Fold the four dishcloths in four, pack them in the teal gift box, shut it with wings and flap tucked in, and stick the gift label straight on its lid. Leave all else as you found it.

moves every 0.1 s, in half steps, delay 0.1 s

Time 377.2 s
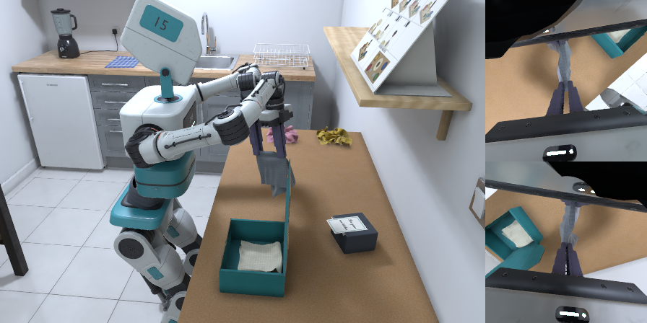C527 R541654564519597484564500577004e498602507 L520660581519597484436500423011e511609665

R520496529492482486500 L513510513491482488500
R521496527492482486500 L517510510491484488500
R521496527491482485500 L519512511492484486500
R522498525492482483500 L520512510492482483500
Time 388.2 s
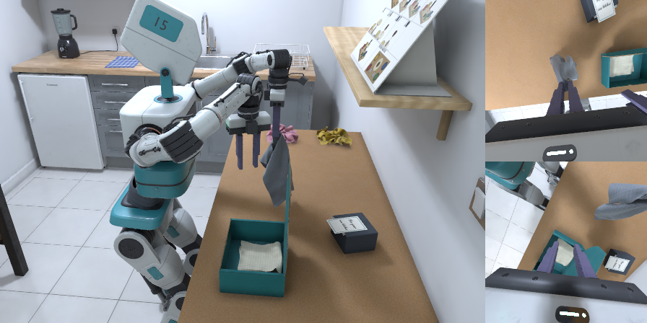C527 R510647531500600500596500530039e469596469 L534639575500600500492500400011e507593641

L500522523
L500528526
L501530529
L501530533
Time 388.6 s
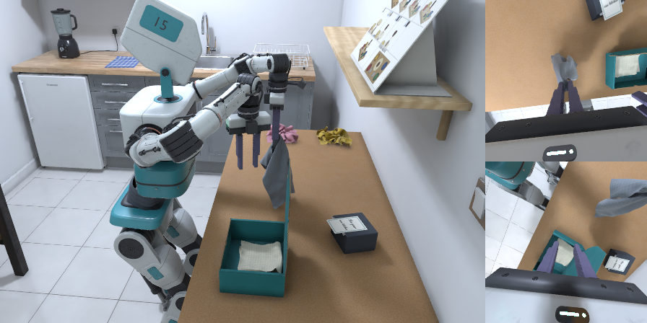C527 R510647531500600500596500530039e469596469 L535644580500600500492500400011e509596648

L501534536
L503538542
L503542549
L503548556
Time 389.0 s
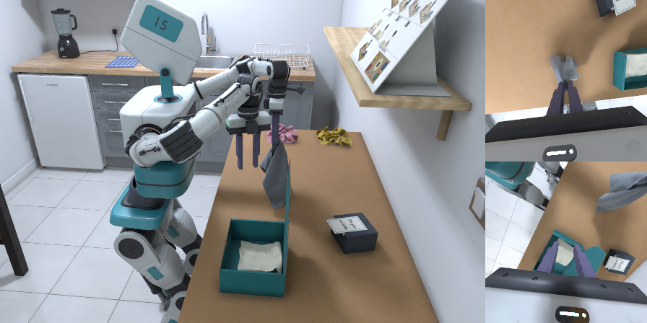C527 R510647531500600500596500530039e469596469 L535651588500600500492500400011e510600657

L505552561e495526562
L504556563e490524562
L504558566
L503558568
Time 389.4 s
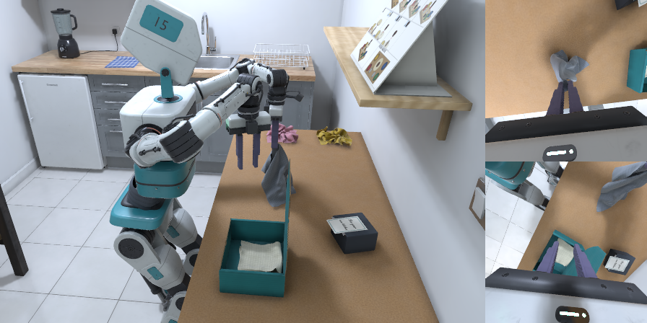C527 R510647531500600500596500530039e469596469 L536663601500600500492500400011e509606670

R501500503 L504556566
R500502504500502500500 L504556563
R502506508 L505556561
R503510511500502500500 L506558560
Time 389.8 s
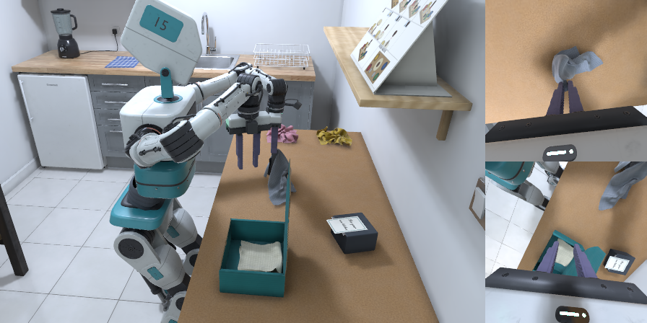C527 R510647531500600500596500529039e469596470 L536675615500600500492500400011e505613684

R502512515500504500500 L505562561e476524544
R503514518500504500500 L503564560
R505516522500504500500e511490513 L503562560
R506518525500506500500 L504560559
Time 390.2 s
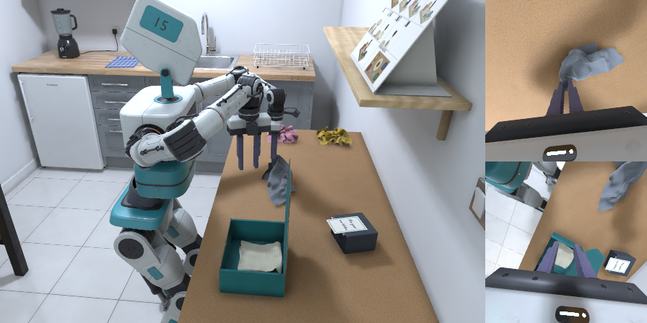C527 R510649534500600500596500527039e471596471 L537689629500600500492500400011e500620694

R507520528500506500500 L504558559
R507522528500506500500 L503554556
R507522530500506500500 L504544551
R508524533500506500500 L506536548
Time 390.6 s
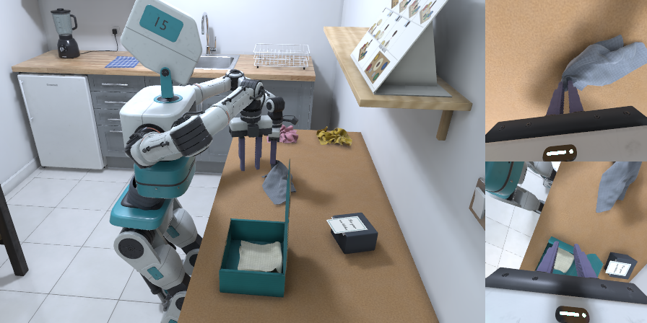C527 R512654540500600500597500522039e475595475 L538702641500600500492500400011e494626702

R509526536500508500500 L505528545
R509528536500508500500 L503522542
R508528537501508498500 L503520537
R508528537501508498500 L504516535
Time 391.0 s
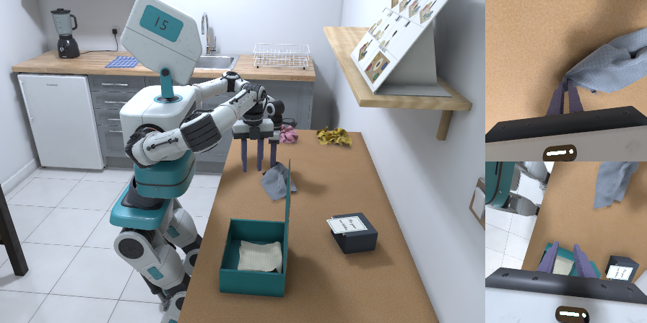C527 R513659548500600500599500517039e480595480 L539708651500600500492500400011e489629706

R508528537502508501500e522498530 L503512533
R508528537502508501500 L502508527500500500519
R508528537500508500500 L502504520
R508528537501508498500 L502500513500500500521
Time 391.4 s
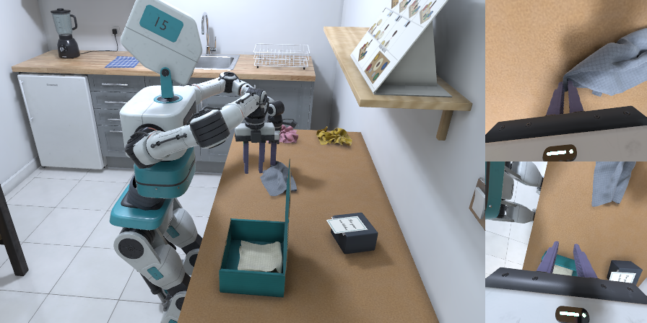C527 R515666556500600500599500511039e486595487 L540711658500600500492500400011e485630709

R509526536501508498500 L499492506500504500500
R509526536500508500500 L497482498500508500515
R509526536500508500500 L497470493500516500500
R508526533500506500500 L495460492502522501500e501480498
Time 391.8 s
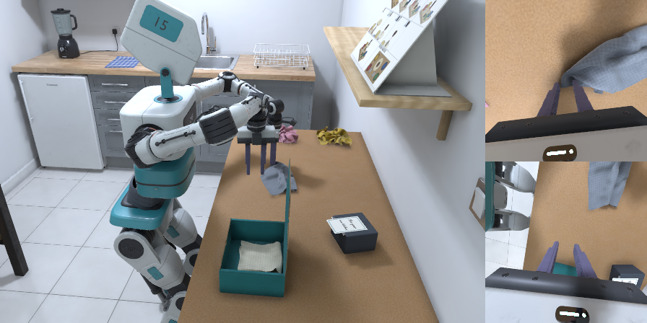C527 R517671564500600500600500505039e491596494 L539710660500600499489499401033e484630710

R507522530501506498500 L495450490500526500500
R506520529501506498500e512500526 L492442486500528500503
R505520526500506500500e510500525 L491440488500530500500
R506518525500506500500 L491440488500532500500
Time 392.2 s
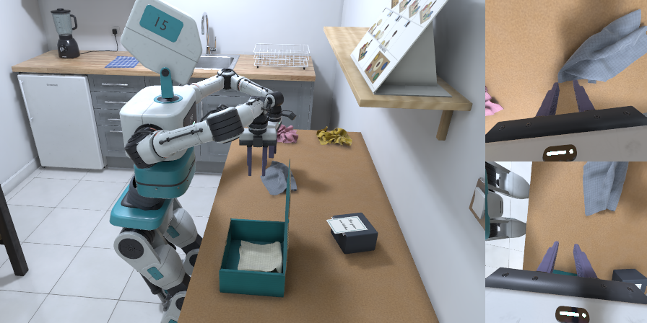C527 R518677571500600500600500500039e494597501 L538699658500600500470500405036e484626710

R504516521500504500500 L491444488502530501500
R503512518500504500500 L494448487502528501504
R503510514 L495460490499522502500
R503510511503502499500 L497472493499514502500
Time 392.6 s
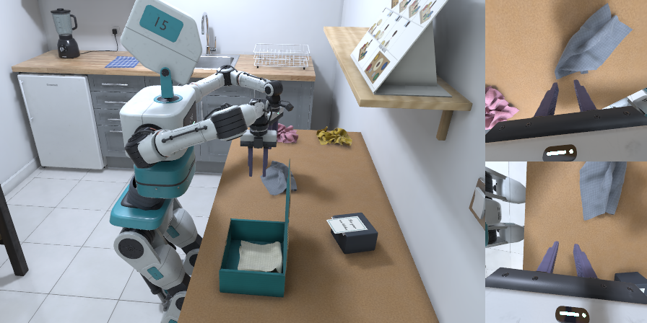C527 R519680576500600500600500496039e497599506 L536687655500600501449500414040e484622709

R503506507 L498486496500508500500
hold
hold
hold
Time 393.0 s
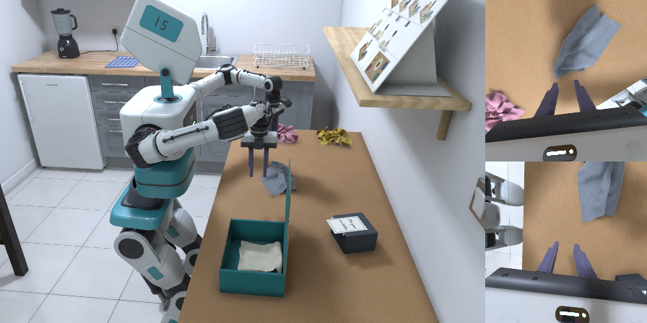C527 R520682577500600501600500495039e497600507 L536683654500600500443500418040e485621709

R510508511500494500500
R523520524500488500500
R533530534498484499500
R536538536500482500500
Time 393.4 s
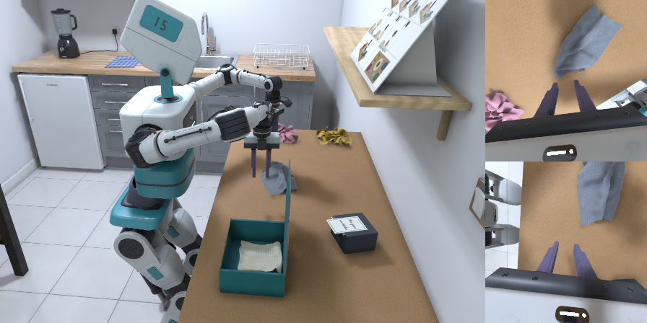C527 R523684581500600501600500501039e499601509 L536683654500600500443500418040e485621709

R537544539500480500500e518532546
R540548538500480500500e516532550
R535548535501482498500
R529548529501484498500 L500500500
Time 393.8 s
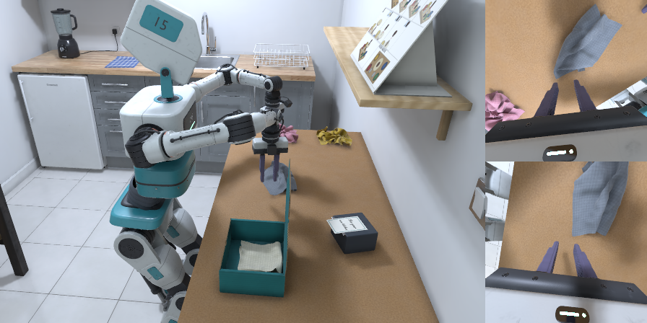C527 R531694589499600500599501516039e503609520 L536683654500600500443500418040e485621709

R524552522501488498500
R519554519501490498500
R513552513501492498500
R508546510
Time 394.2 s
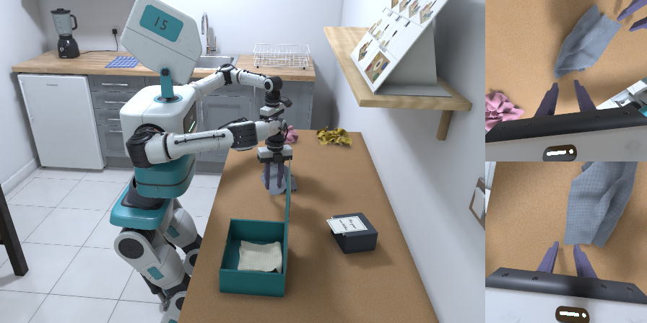C527 R536706594499600500597500525039e505618527 L536683654500600500443500418040e485621709

R507534504
R502522501
R500516500e500500504
R500512500500498500500
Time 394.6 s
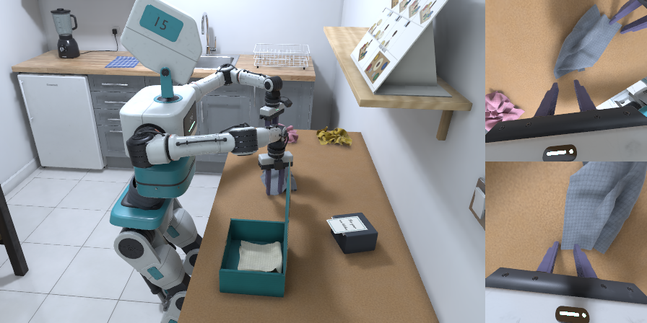C527 R537713595500600501597500525039e506623529 L536683654500600500443500418040e485621709

R500508500
R500506500500500500500
hold
hold
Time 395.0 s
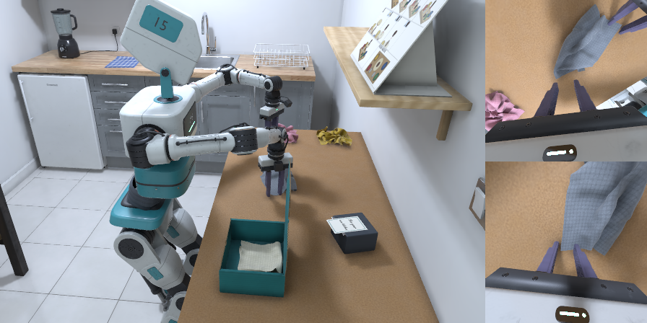C527 R537714595500600501597500526039e506623530 L536683654500600500443500418040e485621709

hold
hold
R500504500500500500495
hold
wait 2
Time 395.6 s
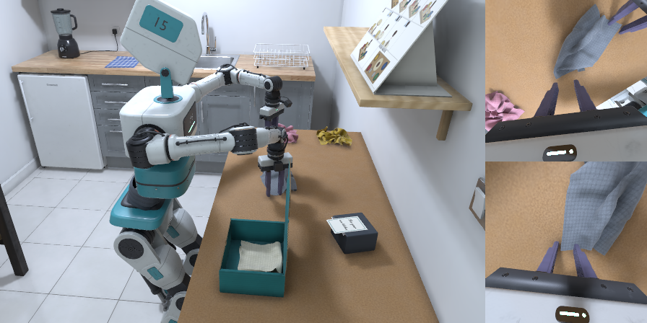C527 R537714595501600501597499526034e506623530 L536683654500600500443500418040e485621709

R498504499499500502497
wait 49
R498504499499500502496
hold
hold
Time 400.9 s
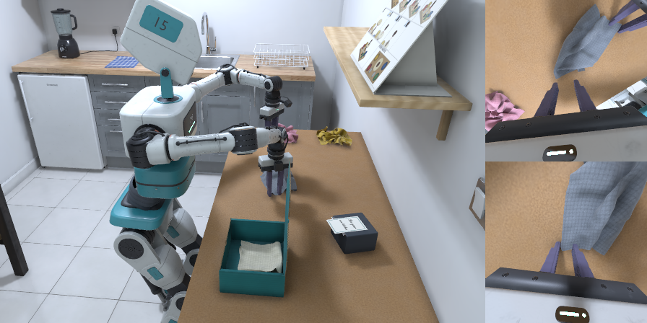C527 R537714595501600501596499526031e506623530 L536683654500600500443500418040e485621709

hold
R496504500499500502497
hold
R496504500499500502497
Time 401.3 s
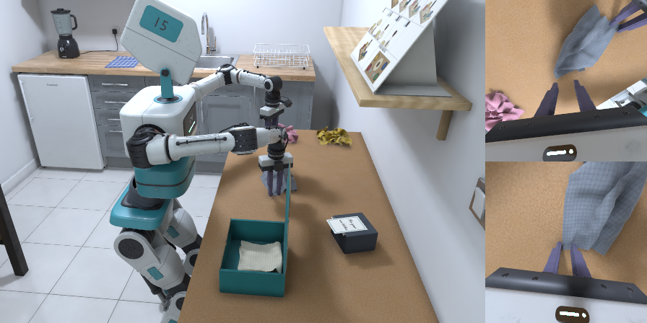C527 R537714595501600500597499526024e506623530 L536683654500600500443500418040e485621709

hold
R498506499502500501497
hold
R497504498499500502500
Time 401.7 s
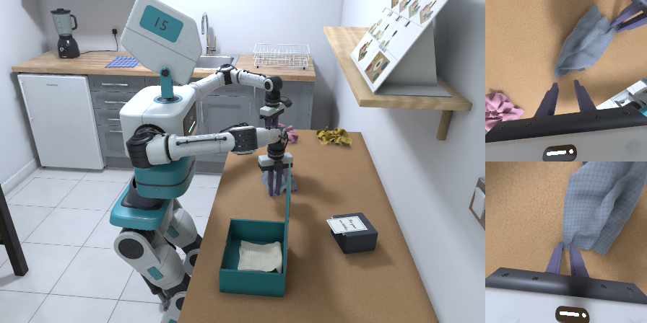C527 R537714595501600501597499526019e506623530 L536683654500600500443500418040e485621709

hold
R498506499499500502497
R498504499499500502496
R498504499499500502497
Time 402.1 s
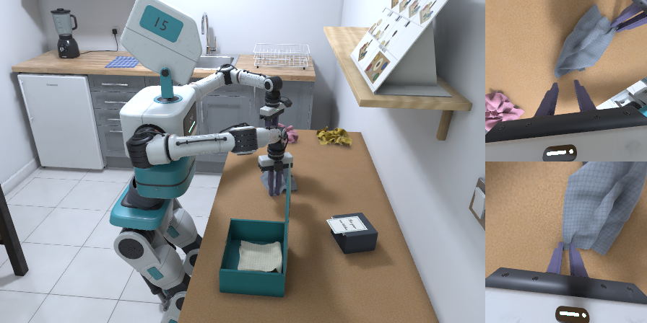C527 R537714595500600501597499526017e506623530 L536683654500600500443500418040e485621709

hold
hold
R498506499500500500496
hold
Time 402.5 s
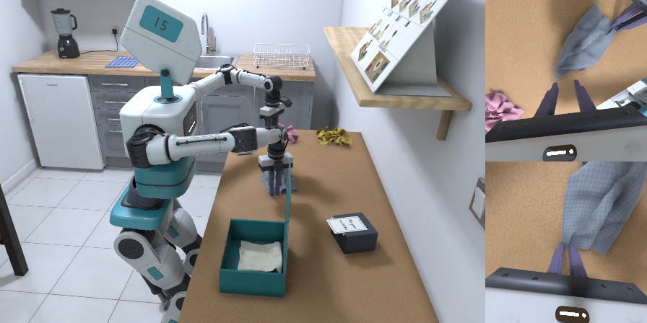C527 R537714595500600500597500526013e506623530 L536683654500600500443500418040e485621709

hold
hold
R498504499499500502495
hold
hold
